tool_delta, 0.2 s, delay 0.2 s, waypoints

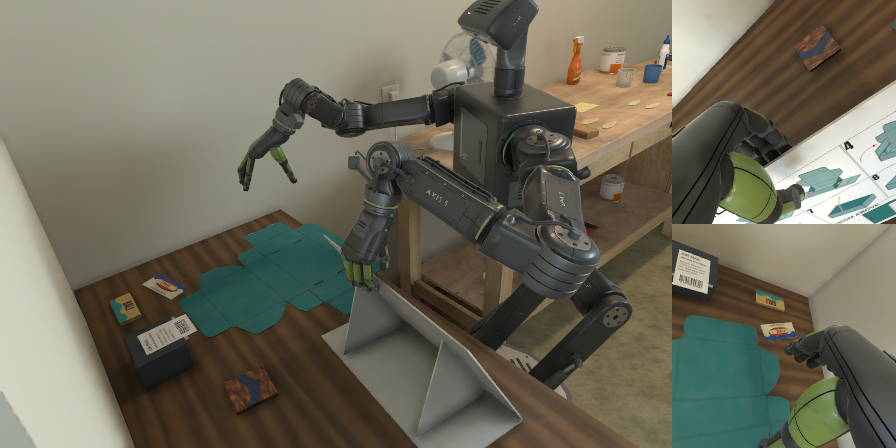R -210 471 1070, 0 100 0, -99 0 -12, 96, tips 15 -12 123, 21 106 124, 4 106 125, -13 107 122, -28 104 102. L 22 523 732, 27 95 17, 81 -32 49, 26, tips 14 -26 124, 21 -68 125, 4 -68 125, -12 -68 122, -28 -70 109. Base. Camera 778, -5 49 87, 100 10 0

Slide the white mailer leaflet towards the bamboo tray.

R500500500500500500500 L501502499500500500494t501495500i500504500m500505500r500505500l500505500 B499500500
